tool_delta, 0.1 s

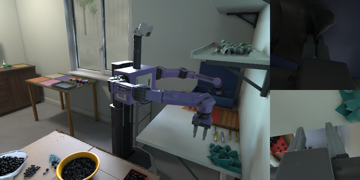R 371 539 782, 0 100 0, 87 0 -50, 39. L 871 616 1497, 39 92 1, -52 23 -83, 6. Base. Camera 651, 1 33 94, 100 -2 0

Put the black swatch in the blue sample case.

R500500500 L500501500500500500498 B500500500
